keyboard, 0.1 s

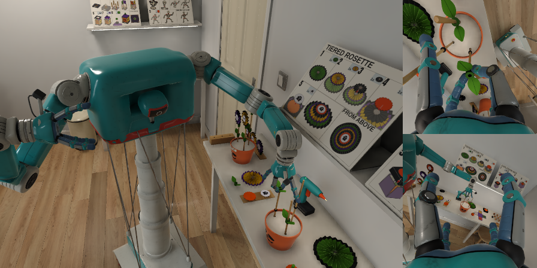R -296 376 654, 94 7 34, 29 37 -88, 126, tips 0 -73 123, 72 0 123, 0 72 123, -72 0 123. L 297 715 785, 2 100 1, -80 2 -60, 10, tips 0 12 123, 81 0 120, 0 -11 123, -76 0 122. Base. Camera 953, 1 52 85, 100 -1 0

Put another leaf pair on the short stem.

L> d1 f2 x10
